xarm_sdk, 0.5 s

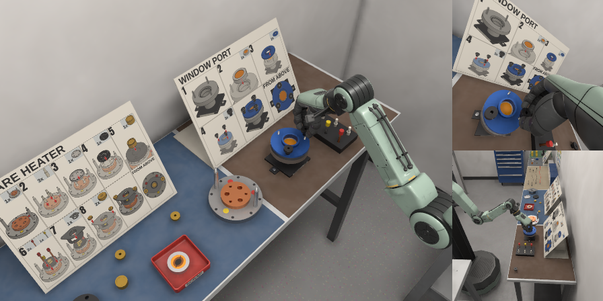R 687 51 1008, 0 0 -100, 98 -19 0, 18, tips 19 38 148, 30 75 150, 8 75 149, -13 52 67. Camera 90 686 1899, 55 -34 -76, -53 -85 0
arm.set_servo_cartesian([687.2, 51.4, 1007.6, -180.0, -0.3, 79.1])
arm.set_gripper_position(130)
arm.move_thumb(19.4, 38.2, 148.2)
arm.move_index(30.4, 75.0, 149.9)
arm.move_middle(8.5, 75.0, 149.5)
arm.move_ring(-13.4, 51.9, 67.0)

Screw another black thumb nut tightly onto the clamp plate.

arm.set_servo_cartesian([687.8, 49.8, 1001.3, -180.0, -0.3, 79.1])
arm.set_gripper_position(19)
arm.move_thumb(19.5, 46.6, 146.0)
arm.move_index(29.6, 70.7, 148.7)
arm.move_middle(8.3, 70.7, 148.0)
arm.move_ring(-13.3, 51.9, 66.9)
